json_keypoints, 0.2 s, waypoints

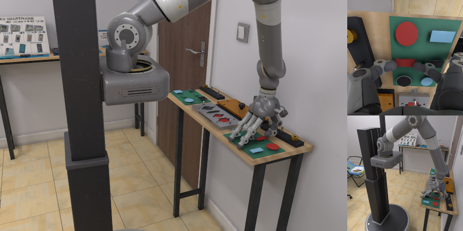R 556 -26 865, 0 -1 -100, -100 -10 0, 39, tips 0 -32 158, 30 120 161, 0 30 160, -30 118 162. Base. Camera -132 -935 1427, 31 86 -40, 95 -32 3
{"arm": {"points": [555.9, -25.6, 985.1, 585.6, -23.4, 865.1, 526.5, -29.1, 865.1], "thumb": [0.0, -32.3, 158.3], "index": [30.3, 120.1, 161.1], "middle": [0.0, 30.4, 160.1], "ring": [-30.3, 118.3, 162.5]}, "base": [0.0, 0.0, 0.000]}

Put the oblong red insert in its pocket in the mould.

{"arm": {"points": [556.0, -25.6, 987.0, 578.2, -24.1, 867.0, 534.0, -28.4, 867.0], "thumb": [0.0, -27.3, 156.3], "index": [30.3, 115.1, 165.1], "middle": [0.0, 24.4, 158.1], "ring": [-30.3, 115.3, 164.5]}}
